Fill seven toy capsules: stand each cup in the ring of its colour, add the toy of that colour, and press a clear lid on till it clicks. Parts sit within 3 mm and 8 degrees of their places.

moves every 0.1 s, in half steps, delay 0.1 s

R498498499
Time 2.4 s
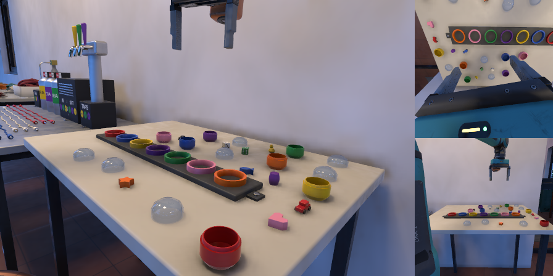C513 R497483383500600500414500551110

R504504501
R516512501500500500460
R538530501500500500460
R562548501500500500473
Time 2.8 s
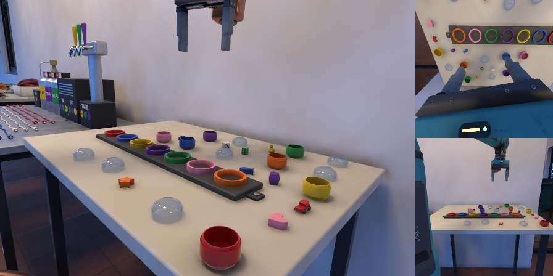C513 R500485383500600500414500551070

R584566501
R595576501
R597582502
R597584502
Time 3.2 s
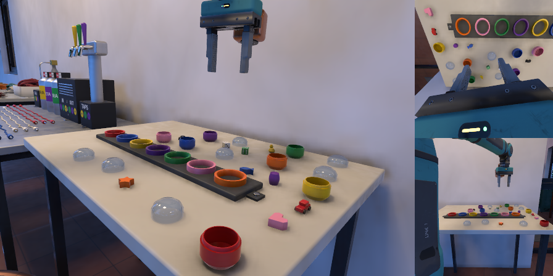C513 R515498384499600500414499551062

R594588503
R593592502
R585598502
R578602502
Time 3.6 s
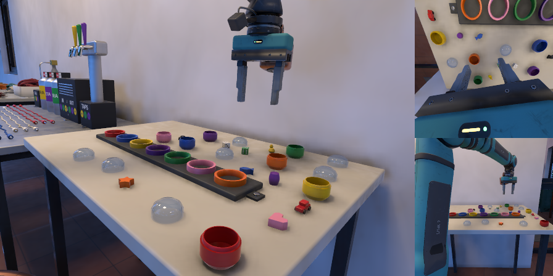C513 R529511384499600500414499551062

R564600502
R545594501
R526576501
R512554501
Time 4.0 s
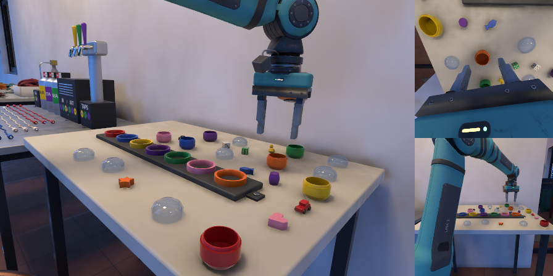C513 R540530384499600500414499551062

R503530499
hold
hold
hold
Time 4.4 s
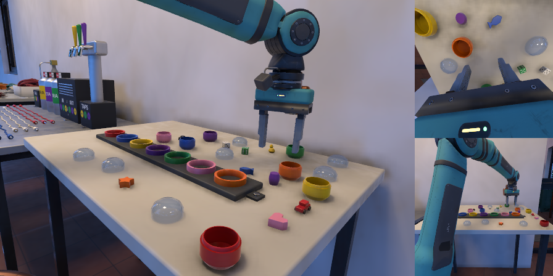C513 R541534384500600500414500551062

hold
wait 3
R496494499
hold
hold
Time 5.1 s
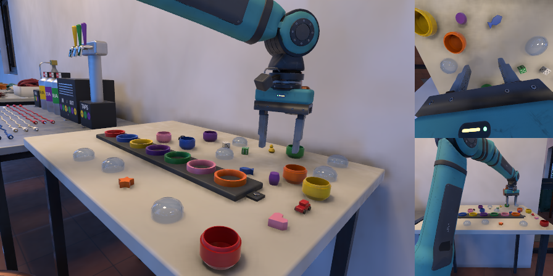C513 R541534384500600500414500551062

hold
hold
R498486492
R502476479
R510472449
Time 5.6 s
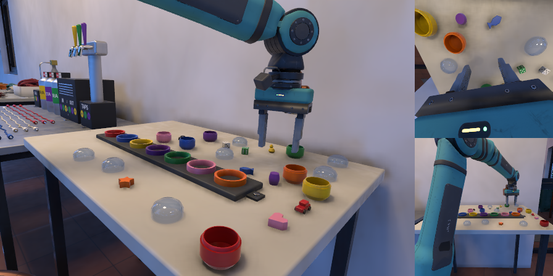C513 R541533384500600500414500551062

R514478421
R519494407
R516506412
R511516440
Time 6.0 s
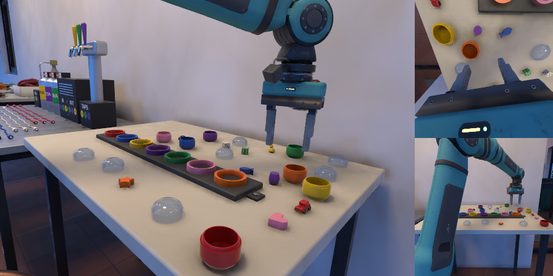C513 R544531372500600500414500551062

R505520467
R501514488
hold
hold
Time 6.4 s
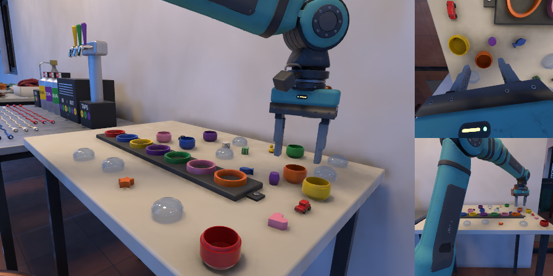C513 R545534366500600500414500551062

hold
hold
R497514501
R497528501
R497538501
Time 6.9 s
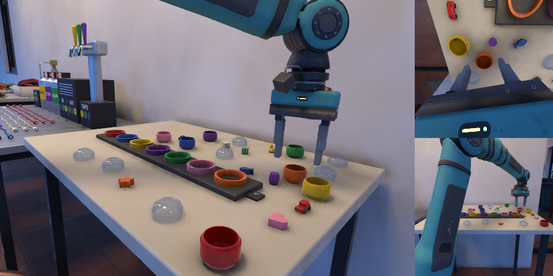C513 R545534366500600500414500551062

R496536499
R497522498
R497510498501500498478
hold
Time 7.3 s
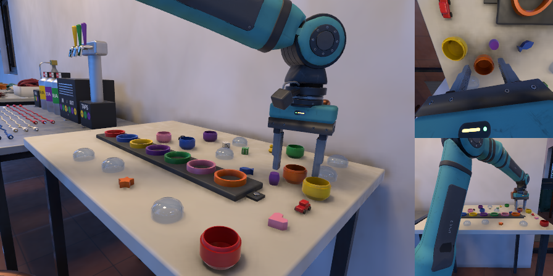C513 R545541366500600500414500551062

R497498501
R497498501500500500500
R497496501
R498482499500500500497
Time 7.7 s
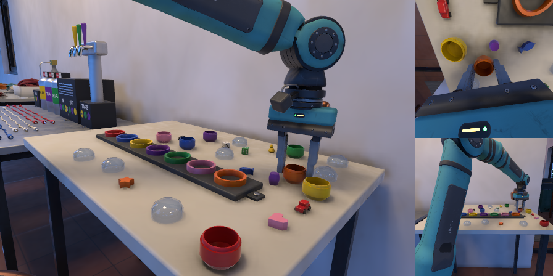C513 R545541366500600500414500551042

R491464496
R463442490
R428434481
R396448472
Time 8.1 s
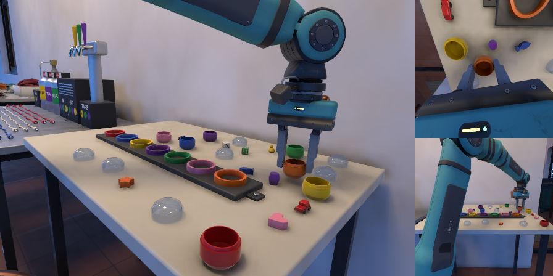C513 R543537366500600500414500551042

R375470464
R373492463
R382504467
R410520476
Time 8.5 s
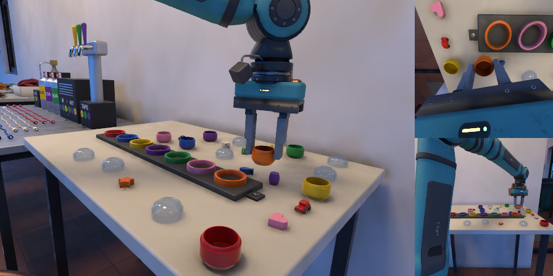C513 R522531360500600500414500551042

R441536484
R469538492
R486532496
hold
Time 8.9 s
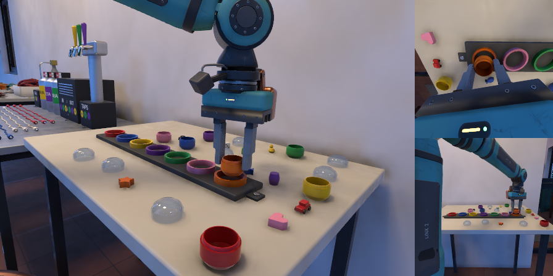C513 R513536357500600500414500551042

hold
hold
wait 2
R498498499500500500520
hold
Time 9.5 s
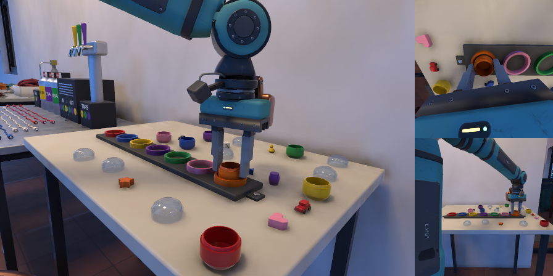C513 R513538357500600500414500551042

hold
hold
R497490501
R497476501
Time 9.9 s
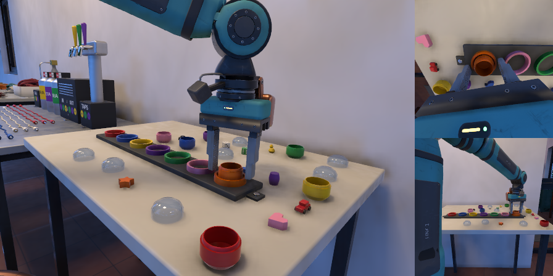C513 R513538357500600500414500551062

R514462497
R543454490
R579460483
R604476478
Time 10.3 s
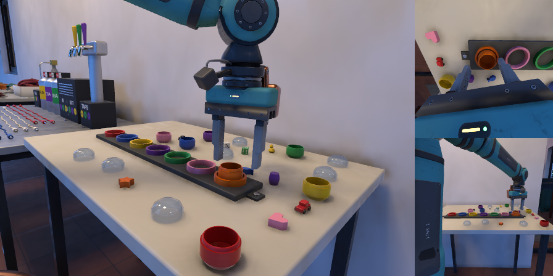C513 R517532356500600500414500551062

R619490476
R622496476
R615500476
R601506478
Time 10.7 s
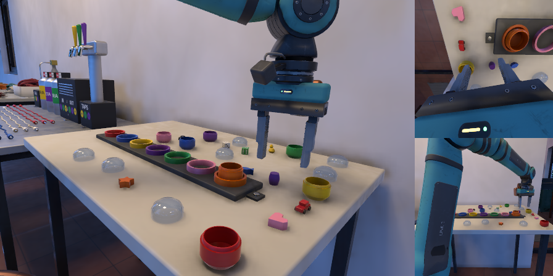C513 R539531352500600500414499551062

R574514482
R543520490
R517518497
R503510499
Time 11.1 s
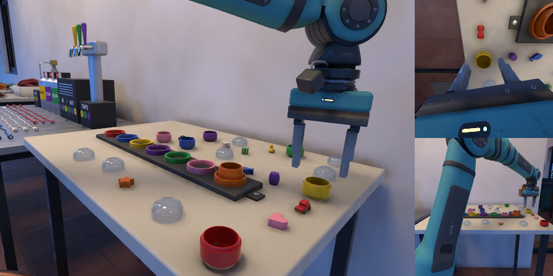C513 R549534350500600500414499551062

hold
hold
hold
hold
R497512501
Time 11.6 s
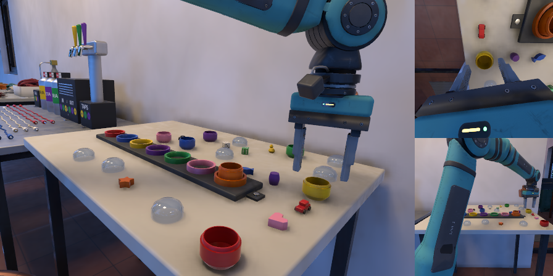C513 R549535350500600500414500551062

R496526499
R496534499
R496532499
R497520501
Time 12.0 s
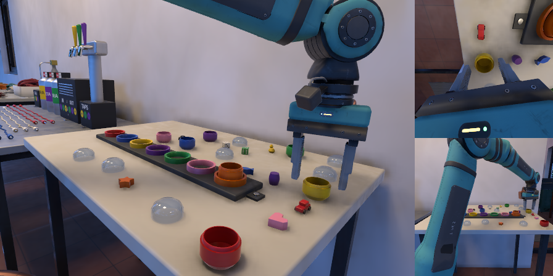C513 R549540350500600500414500551062

R497510501500500500478
hold
hold
hold
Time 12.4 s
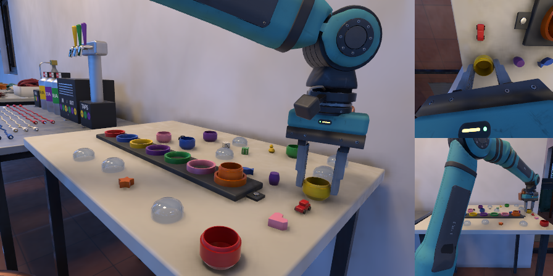C513 R549541350500600500414500551042

R498496499
R497482501500500500497
R493464503
R477438513
R455422528
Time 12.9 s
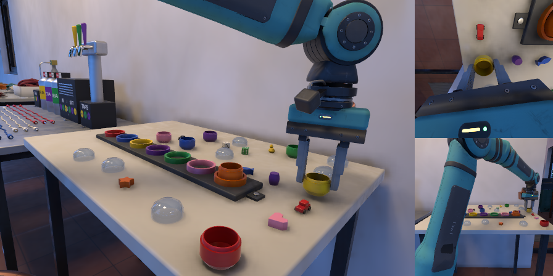C513 R548538350500600500414500551042

R426432547
R404452561
R388478570
R385490575
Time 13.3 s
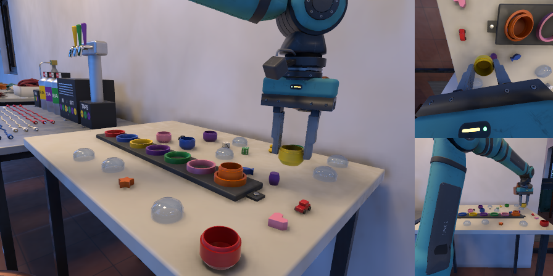C513 R536529358500600500414500551042

R382496575
R382498575
R382498575
R382496575
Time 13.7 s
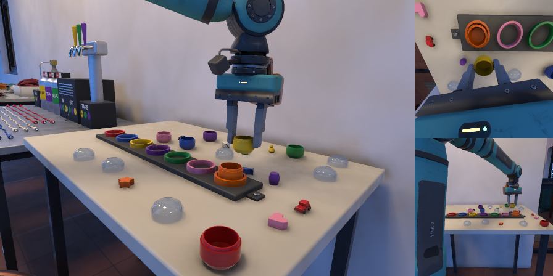C513 R517528371500600500414500551042

R384496576
R384496576
R384498576
R382498575
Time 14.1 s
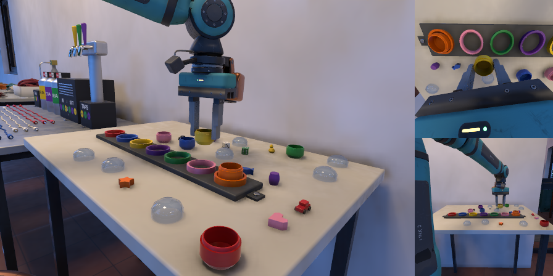C513 R498528384500600500414500551042

R382498575
R382496575
R384496576
R385498575
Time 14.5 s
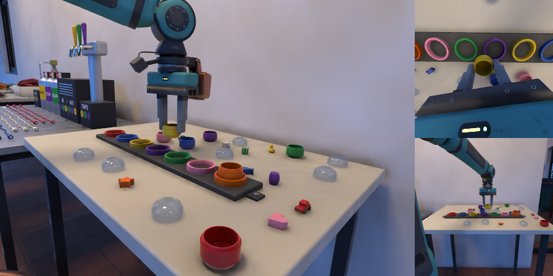C513 R476528398500600500414500551042

R395510567
R411524558
R438540538
R466548523
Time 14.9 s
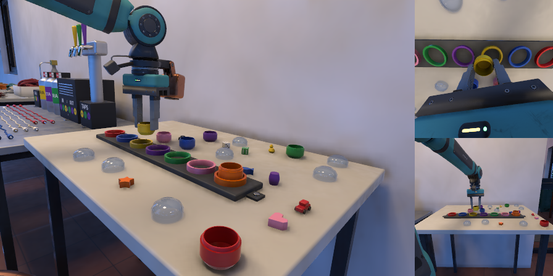C513 R461532408500600500414500551042

R487542508
R496532502
R498516499
R498506499
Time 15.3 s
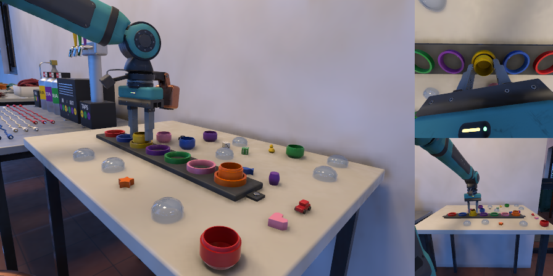C513 R459538410500600500414500551042

hold
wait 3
R498498499501500498520
hold
hold
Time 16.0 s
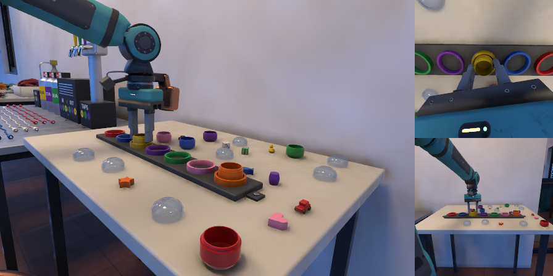C513 R459538410500600500414500551060

hold
R498496499
R498482499
R503466502
R530456520
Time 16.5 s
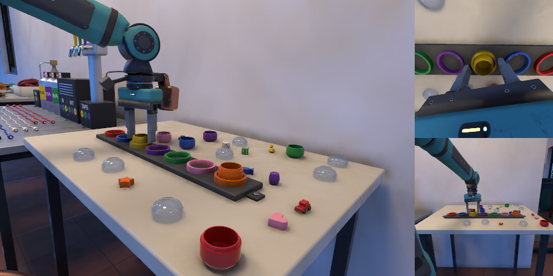C513 R459538410500600501414500551062

R562456541
R590470563
R607486574
R614494578
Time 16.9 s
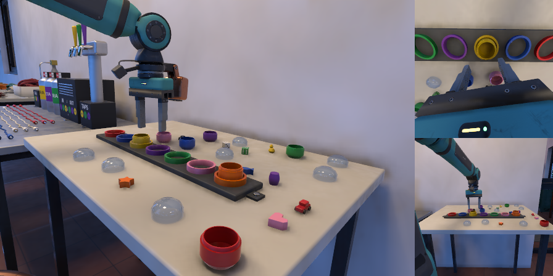C513 R467531415500600501414500551062

R615498579
R615498579
R612500577
R602504571
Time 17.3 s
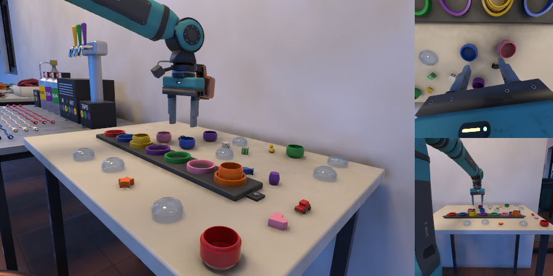C513 R489531430500600500414500551062

R587508561
R557516541
R530520523
R510516507
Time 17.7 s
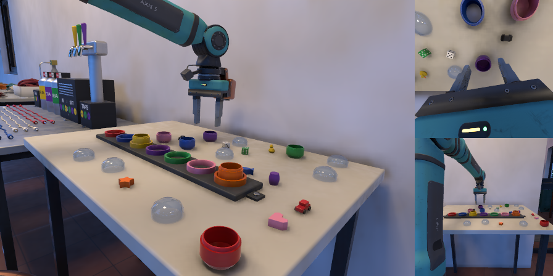C513 R502532439500600500414500551062

hold
R498502499
hold
hold
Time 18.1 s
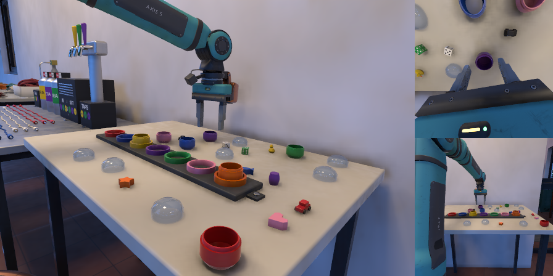C513 R504535440500600501414500551062

hold
R499510502
R499524504
R499534504
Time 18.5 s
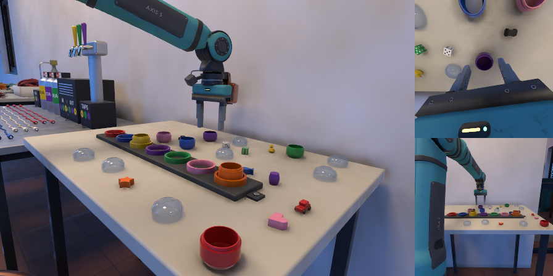C513 R504536440500600501414500551062

R498532503
R497520501
R496508499500500500478
hold
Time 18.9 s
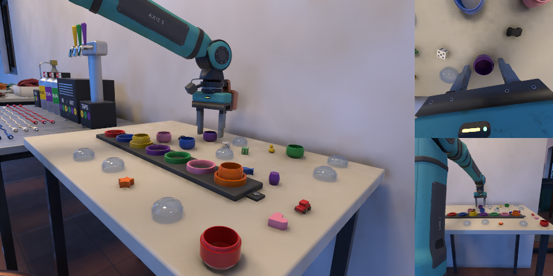C513 R504541441500600501414500551062

R498500499
hold
R498496499
R497482498
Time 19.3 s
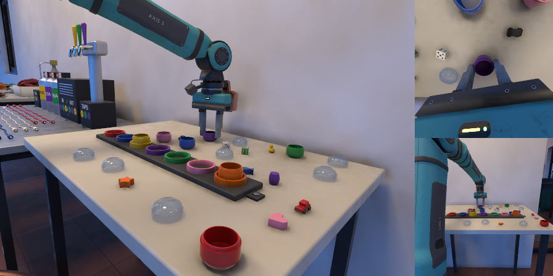C513 R504541441500600501414500551043

R494464494
R477444473498500499497
R461436447
R439448418
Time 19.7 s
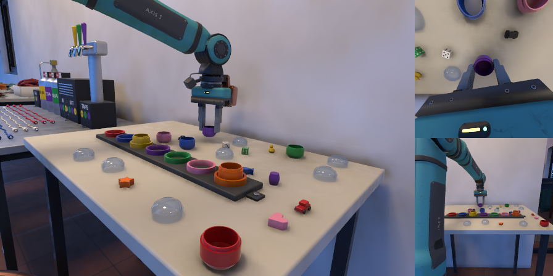C513 R503536439500600500414500551042

R425468400500500500500
R420486389
R418494385
R417498387
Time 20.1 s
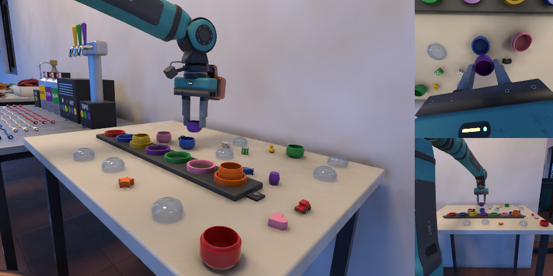C513 R491531422500600500414500551042

R417498387
R421502395
R431508406
R450522431
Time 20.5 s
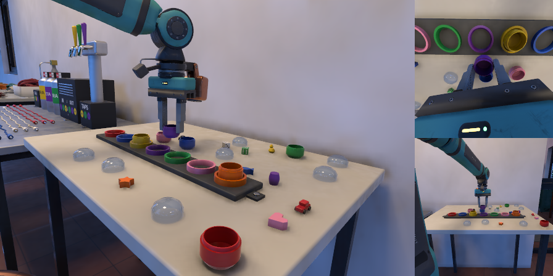C513 R477531402501600500414500551042

R468536457
R484538480
R493530493
R495516497
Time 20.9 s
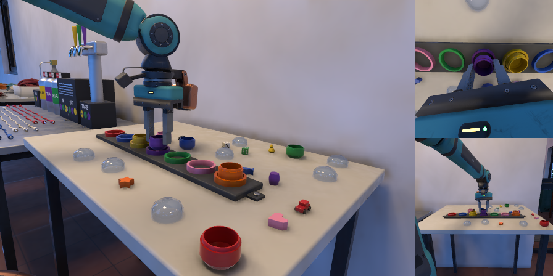C513 R473537397500600500414500551042

hold
R498500499
hold
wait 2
R498498499500500500520
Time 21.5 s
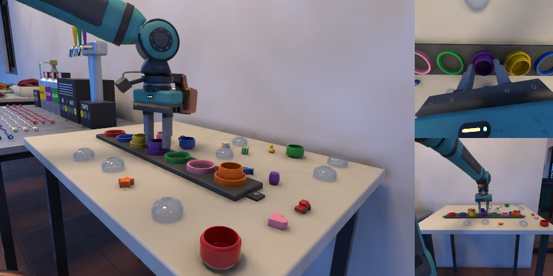C513 R473538396500600500414500551042

hold
hold
hold
R498494499
R498484499
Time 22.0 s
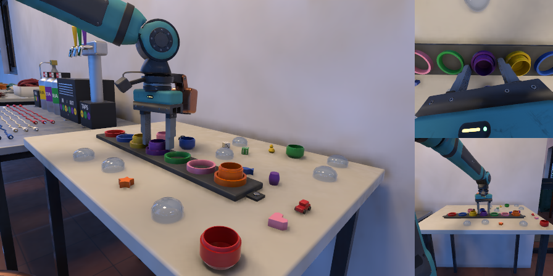C513 R473538396500600500414500551062

R501470503
R518458524
R536456550
R557468577
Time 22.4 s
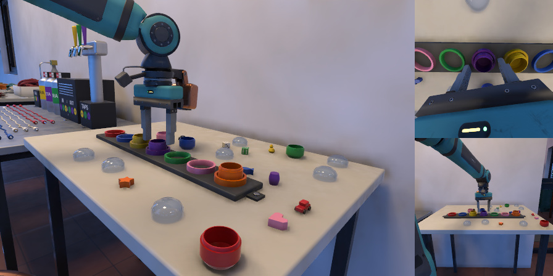C513 R473534397500600500414500551062

R567484590
R565500587
R557510574
R535516548
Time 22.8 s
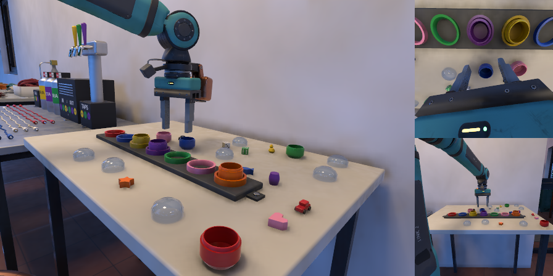C513 R485531413500600499414500551062

R518518524
R503514507
hold
R497502501
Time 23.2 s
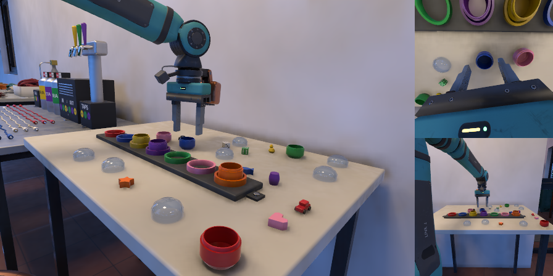C513 R489534417500600500414500551062

hold
hold
hold
R497510501
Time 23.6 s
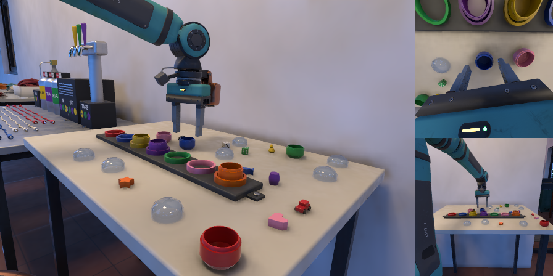C513 R488535417500600500414500551062

R496524502
R498534503
R497532501
R498520499
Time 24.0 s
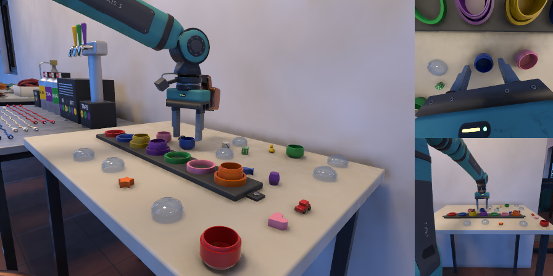C513 R488539418500600500414500551062

R498510499500500500478
hold
R497500501
hold
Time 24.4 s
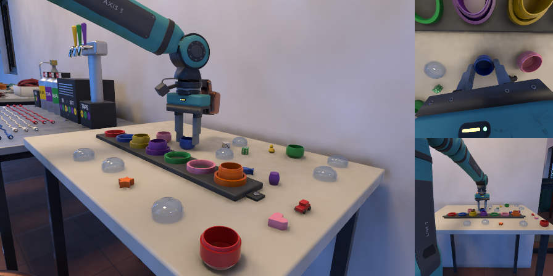C513 R489541418500600500414500551042

R497496501
R496482499
R491462499
R467436502
R438422507
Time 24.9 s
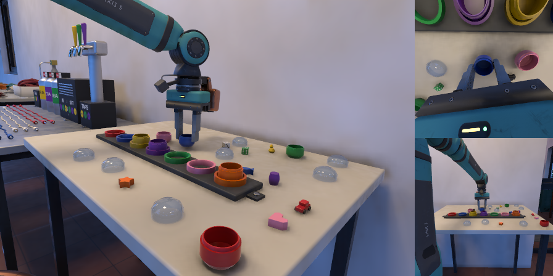C513 R488538418500600500414500551042

R400434513
R375456515
R360482515
R357494515
